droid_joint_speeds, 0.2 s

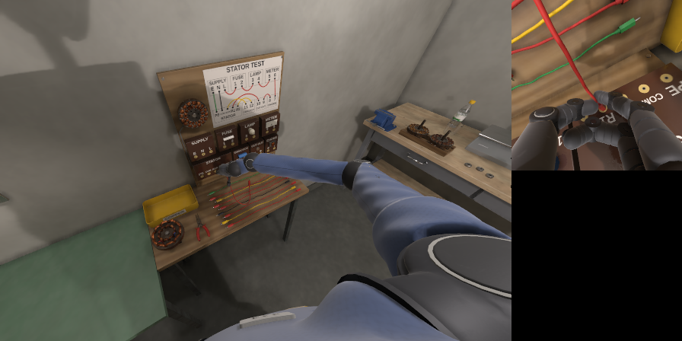R joints 51 37 -74 93 -25 -48 32, 935 -121 119, 70 13 -70, 20 91 36, 0, tips 0 -9 166, 15 3 173, -15 -25 119. Torso joints 933. Base. Head -20 45. Camera 133 -35 930, 66 -23 -72, -34 -94 0

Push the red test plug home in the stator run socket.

[-0.01, 0.02, 0.00, 0.04, 0.00, -0.01, 0.01, 1.00, 0.000, -0.002, -0.008, 0.000, -0.009, -0.004, 0.000, 0.000, 0.000, 0.000, 0.000, 0.000, 0.00, 0.00, 0.00]
